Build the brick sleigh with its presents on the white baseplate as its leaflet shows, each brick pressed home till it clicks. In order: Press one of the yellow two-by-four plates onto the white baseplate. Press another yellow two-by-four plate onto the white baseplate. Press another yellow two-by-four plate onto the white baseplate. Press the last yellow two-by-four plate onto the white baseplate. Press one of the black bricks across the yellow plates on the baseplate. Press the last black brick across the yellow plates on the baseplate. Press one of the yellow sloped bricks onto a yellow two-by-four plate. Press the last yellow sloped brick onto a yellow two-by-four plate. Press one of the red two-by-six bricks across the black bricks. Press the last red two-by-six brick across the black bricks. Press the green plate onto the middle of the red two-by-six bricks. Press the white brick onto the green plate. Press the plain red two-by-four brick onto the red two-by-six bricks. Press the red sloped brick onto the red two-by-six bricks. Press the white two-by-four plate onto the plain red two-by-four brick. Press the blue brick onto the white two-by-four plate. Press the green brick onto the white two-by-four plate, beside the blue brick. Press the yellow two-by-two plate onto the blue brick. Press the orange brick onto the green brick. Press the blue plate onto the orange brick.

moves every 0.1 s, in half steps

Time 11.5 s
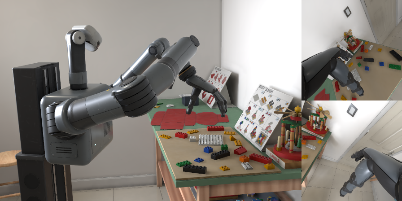C512 R549574557499600499598500478096t517487622i529606624m506607625r482607621e493543481 L538572675499600500402499521096t517513622i529394623m506393625r482393621e451583697

hold
R499500501
R497504506504500501500
R495508514511500502500
R491512525519502506500
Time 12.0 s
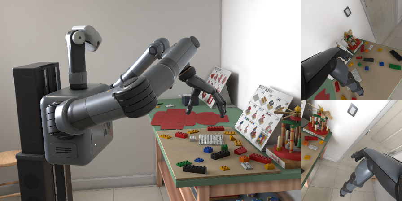C512 R549575559499600503598502478096t517487622i529606624m506607625r482607621e493544481 L538572675499600500402499521096t517513622i529394623m506393625r482393621e451583697

R488516535527504508500e503516494
R484518545536504511500e501518493
R477518552545506516500e502526491
R473514560551510521500e504534490
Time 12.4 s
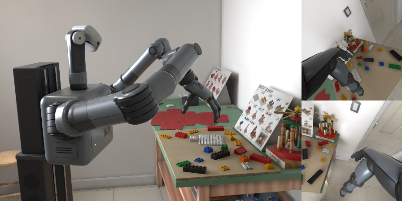C512 R545579570490595529596517477096t517487622i529606623m506607625r482607621e494548479 L538572675499600500402499521096t517513622i529394623m506393625r482393621e451584697

R469508564558514528500e504538490
R465498568564518533500e504546490
R464484570572522540500e501550487
R464472567576526550500e498554485
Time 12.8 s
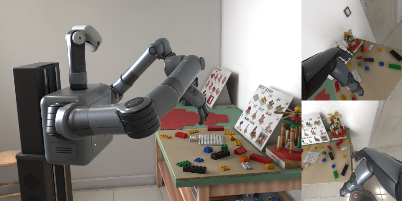C512 R537578586477566571584550481096t517487622i529606623m506607625r482607621e495558477 L538572675499600500402499521096t517513622i529394623m506393625r482393621e451584697

R469456558580532561500e496560486
R479442548583536572500e495564488
R492430533585536582500e489564485
R508422512589538593500e485572487
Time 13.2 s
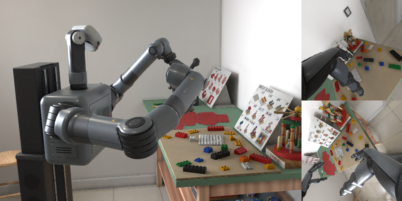C512 R532563598483500599543590508096t517487622i529606623m506607625r482607621e493571474 L538572675499600500402499521096t517513622i529394623m506393625r482393621e451584697

R529420489588540603500e479576484
R549426463590538613500e475574486
R569444441591534620500e471580490
R588464417595532631500e465582491
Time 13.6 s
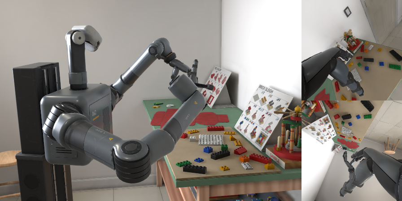C512 R547545589547445569471564571096t517487622i529606623m506607625r482607621e486590471 L538572675499600500402499521096t517513622i529394623m506393625r482393621e451584697

R600488391602528638500e457580488
R599510371602524632500
R586522362597518619500
R566522366586512599500
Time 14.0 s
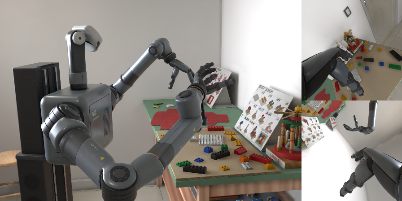C512 R567547564592477530464476590096t517487622i529606623m506607625r482607621e479600468 L538572675499600500402499521096t517513622i529394623m506393625r482393621e451584697

R550524373577510585500
R533526385569506576500e454524480
R520532397565504569500e455522484
R511540410562502569500e457518483
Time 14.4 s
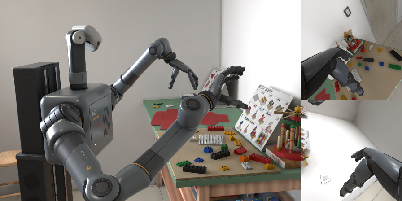C512 R575555539594522526501422562096t517487622i529606623m506607625r482607621e469605463 L538572675499600500402499521096t517513622i529394623m506393625r482393621e451583697

R503546422560500568500e457514483
R491552435556496564500e457512483
R481556443550498564500e455510484
R471564442539502567500e452506481
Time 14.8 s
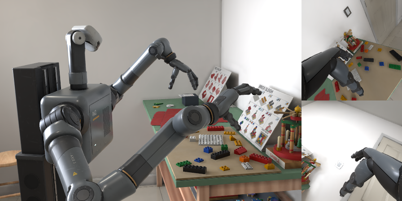C512 R573568524574552543545414526096t517487622i529606623m506607625r482607621e459608459 L538572675499600500402499521096t517513622i529394623m506393625r482393621e451584697

R462572434522510565500e451500480
R456576429500514557500e452496481
R452570428484516548500e458492484
R449562428477514544500e464488484
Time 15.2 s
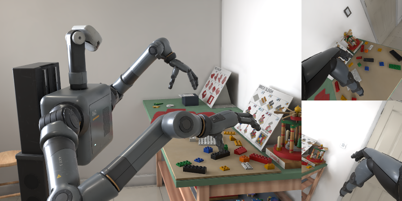C512 R563584508550577539579441515096t517487622i529606623m506607625r482607621e448607455 L538572675499600500402499521096t517513622i529394623m506393625r482393621e451583697

R447554433474512541500e468488485
R443546438474512538500e472484486
R442540442475510534500e472488489
R443534449478508531500e478490491
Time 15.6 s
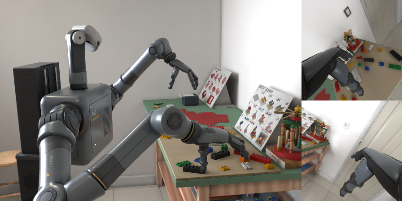C512 R550596494528594520593468516096t517487622i529606623m506607625r482607621e441605452 L538572675499600500402499521096t517513622i529394623m506393625r482393621e451583697

R447528455480506528500e481488491
R450522460482506526500e483488492
R454518467484504524500e488490495
R462512471487504518500e488492495
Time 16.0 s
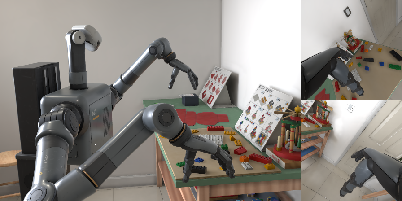C512 R538601484510599507598489515096t517487622i529606623m506607625r482607621e437603451 L538572675499600500402499521096t517513622i529394623m506393625r482393621e451583697

R468510476489502515500e490492496
R475506483492502512500e493492496
R482504490495502509500e497494497
R490502493497500506500
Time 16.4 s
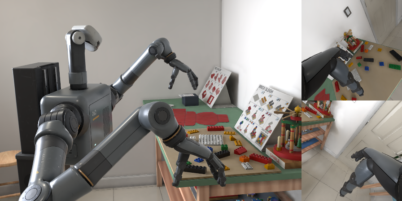C512 R532603480501600500599499513096t517487622i529606623m506607625r482607621e435602450 L538572675499600500402499521096t517513622i529394623m506393625r482393621e451584697

hold
hold
hold
R500496500 L500496500
R500484500e500484500 L500484500e500484500
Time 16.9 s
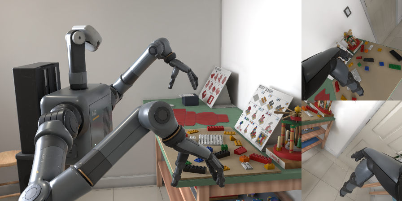C512 R531603480500600500599500514096t517487622i529606623m506607625r482607621e435602450 L538572675499600500402499521096t517513622i529394623m506393625r482393621e451583697

R500468500e500468500 L500468500e500468500
R500456500e503458500 L499456499e500458500
R499448501e504456498 L497448500e504454501
R500452500e503458500 L500452500e503456500
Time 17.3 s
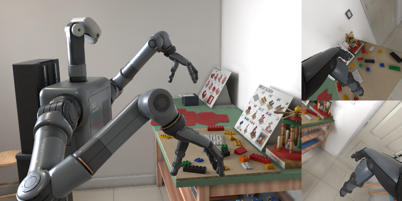C512 R531593480500600500599500514096t517487622i529606623m506607625r482607621e436593450 L538563675499600500402499521096t517513622i529394623m506393625r482393621e451575698

R500456500e500458500 L500458500e500458500
R500462500e500458500 L500462500e499460499
R500460500e500458500 L500458500e500460500
R500460500e500458500 L500458500e500458500
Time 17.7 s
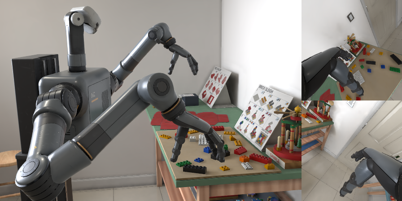C512 R531584480500600500599500514096t517487622i529606623m506607625r482607621e436584450 L538554675499600500402499521096t517513622i529394623m506393625r482393621e452566698

R500458500e500458500 L500458500e500458500
R500460500e500460500 L500462500e500460500
R500464500e499462501 L500466500e497464500
R500478500e495470503 L500478500e493472499
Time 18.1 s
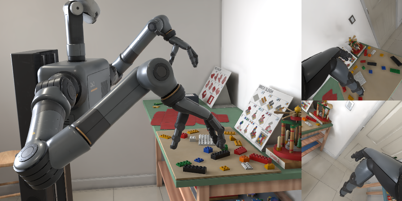C512 R531575480500600500599500514096t517487622i529606623m506607625r482607621e435574450 L538544675499600500402499521096t517513622i529394623m506393625r482393621e451555697

L500490500
hold
R500500500
hold
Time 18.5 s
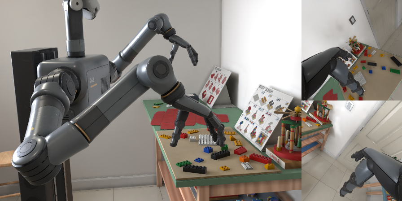C512 R531575480500600500599500514096t517487622i529606623m506607625r482607621e435574450 L538544675499600500402499521096t517513622i529394623m506393625r482393621e451555697

hold
hold
B500500504
B500500510
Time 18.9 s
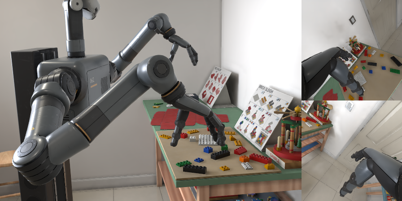C512 R532575480500600500599500514096t517487622i529606623m506607625r482607621e435574450 L538544675499600500402499521096t517513622i529394623m506393625r482393621e451555698

B500500518
B500500526
R500498503 L497500503 B500500532
B500500538
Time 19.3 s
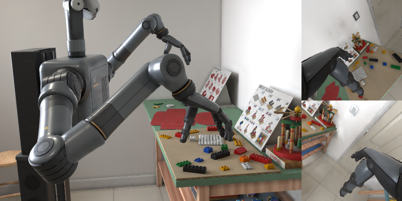C512 R539574490500600500597500522096t517487622i529606623m506607625r482607621e444574451 L529544684499600500401499513096t517513622i529394623m506393625r482393621e442555699

B500500543
B500500549
R501500501 B500500554
L499500501 B500500559
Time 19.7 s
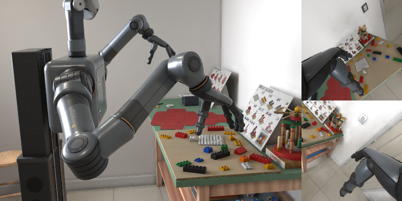C512 R551575508500600500593500537096t517487622i529606623m506607625r482607621e462573456 L511544699499600500400499497096t517513622i529394623m506393625r482393621e423555700

B500500564
B500500569
B500500572
B500500575
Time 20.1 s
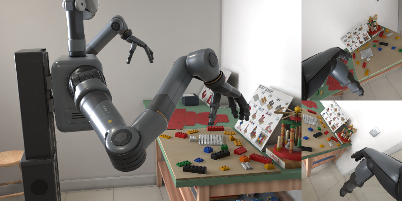C512 R562575537500600500583500556096t517487622i529606623m506607625r482607621e486573466 L483544715499600500403499476096t517513622i529394623m506393625r482393621e398555698

B500500579
B500500582
R499498501 L497498500 B500500583
B500500583
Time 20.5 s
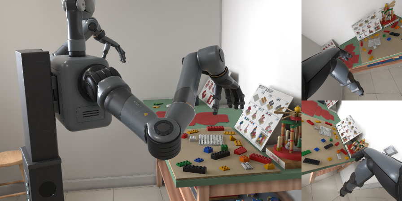C512 R567574572500600500567500574096t517487622i529606623m506607625r482607621e510573484 L446544725499600500412499453096t517513622i529394623m506393625r482393621e369555688

B500500584
B500500585
L500500500 B500500584
R500500500 B500500583
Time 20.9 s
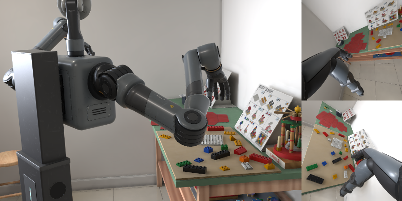C512 R563574609500600500546500589096t517487622i529606623m506607625r482607621e530573509 L407544726499600500426499432096t517513622i529394623m506393625r482393621e342555670

B500500581
B500500580
B500500577
B500500573
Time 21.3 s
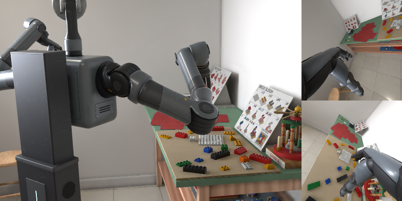C512 R551574641500600500523500597096t517487622i529606623m506607625r482607621e543573537 L372544718500600499445499417096t517513622i529394623m506393625r482393621e321555647

B500500569
B500500565
R501500499 B500500560
B500500554
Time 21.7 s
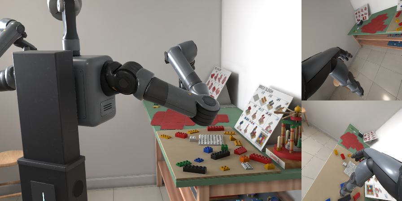C512 R536574664500600500504500600096t517487622i529606623m506607625r482607621e548573561 L345544705500600499462499408096t517513622i529394623m506393625r482393621e309555625

L503500500 B500500549
R501500499 B500500544
B500500538
R501500499 B500500531
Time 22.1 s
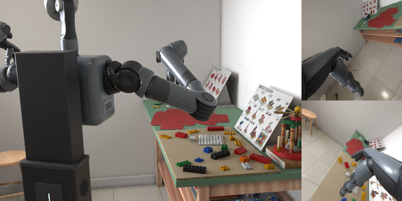C512 R523574678500600500490500600096t517487622i529606623m506607625r482607621e549573581 L328544693500600499475499403096t517513622i529394623m506393625r482393621e302555606

B500500525
R501500499 B500500518
L501498501 B500500511
R501500499 L503498503 B500500505
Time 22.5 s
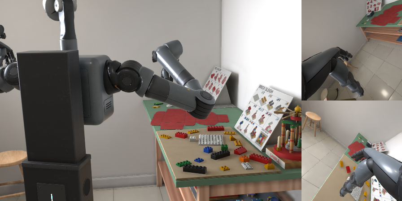C512 R519574682500600500486500599096t517487622i529606623m506607625r482607621e548573586 L324544689500600499479499402096t517513622i529394623m506393625r482393621e301555602

hold
hold
hold
hold
B502500500
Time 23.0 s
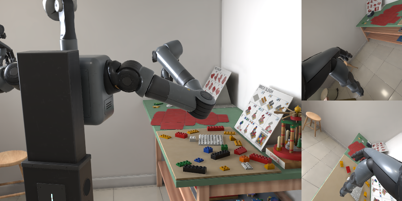C512 R519574682500600500486500599096t517487622i529606623m506607625r482607621e548574586 L324544689500600499479499402096t517513622i529394623m506393625r482393621e301555602

B507500500
B515500500
B524500500
B532500500
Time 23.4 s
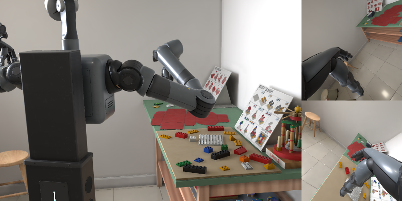C512 R520574687500600500486500599096t517487622i529606623m506607625r482607621e550574592 L325543694500600500479500402096t517513622i529394623m506393625r482393621e302555608

B540500500
B547500500
B553500500
B557500499
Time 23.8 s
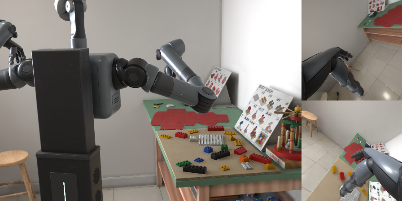C512 R524574707500600500486500599096t517487622i529606623m506607625r482607621e554574611 L329543714500600500479499402096t517513622i529394623m506393625r482393621e307555627

B561500499
B566500500
B568500500
B570500500
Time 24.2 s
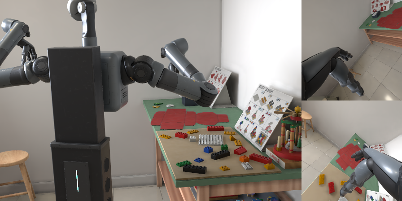C512 R530574735500600500486500599096t517487622i529606623m506607625r482607621e560574639 L336544743500600499479499402096t517513622i529394623m506393625r482393621e313555655

B570500500
B569500500
B567500499
B564500499
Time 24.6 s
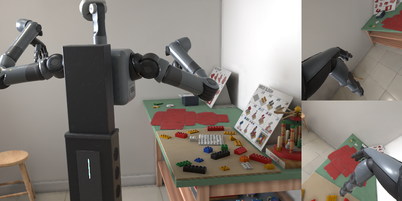C512 R538575769500600500487500599096t517487622i529606623m506607625r482607621e568574675 L343544776500600499479499402096t517513622i529394623m506393625r482393621e321555692

B560500500
B555500500
B549500500
B543500500
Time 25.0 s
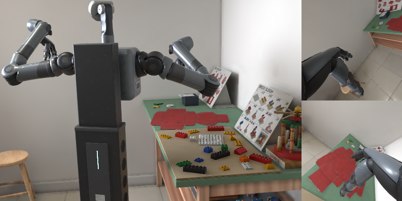C512 R543575789500600500487500599096t517487622i529606623m506607625r482607621e572574693 L348544797500600499478499402096t517513622i529394623m506393625r482393621e324555709

B535500500
B528500500
B520500500
B511500500
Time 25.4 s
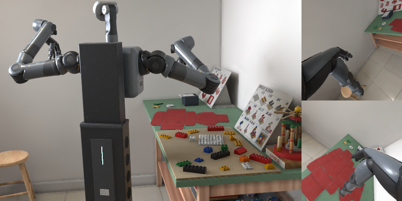C512 R545575802500600500487500599096t517487622i529606623m506607625r482607621e575573705 L351544810500600499478499402096t517513622i529394623m506393625r482393621e327555722

B503500498
B500500493
B499500484
B500500474
